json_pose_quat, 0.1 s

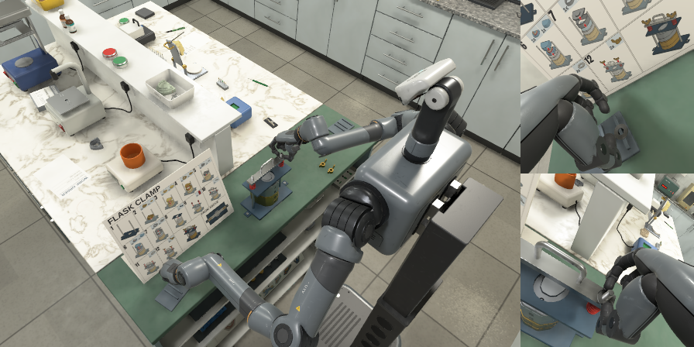R 500 -29 1091, -1 11 -99, 100 3 -1, 8, tips 17 30 107, 25 63 109, 6 44 68, -13 41 61. L 446 512 944, 0 0 -100, -98 -21 0, 17, tips 17 -23 107, 26 -70 109, 6 -44 75, -13 -40 67. Base. Camera -144 700 2180, 46 -44 -78, -69 -72 0
{"right": {"position": [0.500, -0.029, 1.091], "rotation": [0.044, -0.695, -0.717, -0.036], "gripper": 0.008, "thumb": [0.017, 0.030, 0.107], "index": [0.025, 0.063, 0.109], "middle": [0.006, 0.044, 0.068], "ring": [-0.013, 0.041, 0.061]}, "left": {"position": [0.446, 0.512, 0.944], "rotation": [0.001, 0.779, -0.627, 0.000], "gripper": 0.017, "thumb": [0.017, -0.023, 0.107], "index": [0.026, -0.070, 0.109], "middle": [0.006, -0.044, 0.075], "ring": [-0.013, -0.040, 0.067]}, "base": [0.000, 0.000, 0.000]}

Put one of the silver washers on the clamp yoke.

{"right": {"position": [0.501, -0.029, 1.091], "gripper": 0.006, "thumb": [0.017, 0.031, 0.107], "index": [0.025, 0.062, 0.109], "middle": [0.006, 0.045, 0.067], "ring": [-0.013, 0.041, 0.060]}, "left": {"position": [0.445, 0.511, 0.936], "index": [0.026, -0.069, 0.109], "ring": [-0.013, -0.040, 0.066]}}
